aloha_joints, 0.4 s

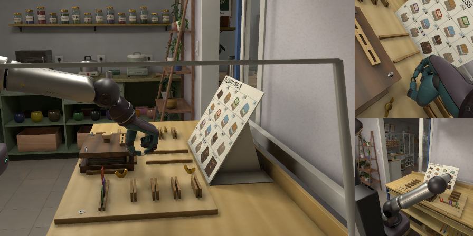R joints 62 54 68 83 -31 42 -32, 626 -129 69, 2 1 -100, 86 50 2, 3, tips 18 33 106, 19 59 108, 7 44 64, -10 42 58, -22 41 52. Torso joints 633. Base. Camera 615 -1172 427, 10 97 -23, 99 -11 -1
[1.087, 0.942, 1.185, 1.445, -0.534, 0.734, -0.565, 0.03, 0.018, 0.033, 0.106, 0.019, 0.059, 0.108, 0.007, 0.044, 0.064, -0.010, 0.042, 0.058, -0.022, 0.041, 0.052, 0.633, 0.000, 0.000, 0.000]

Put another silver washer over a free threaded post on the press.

[1.129, 1.054, 1.400, 1.413, -0.495, 1.060, -0.956, 0.00, 0.018, 0.036, 0.105, 0.019, 0.055, 0.106, 0.007, 0.044, 0.064, -0.011, 0.042, 0.058, -0.021, 0.041, 0.052, 0.634, 0.000, 0.000, 0.000]
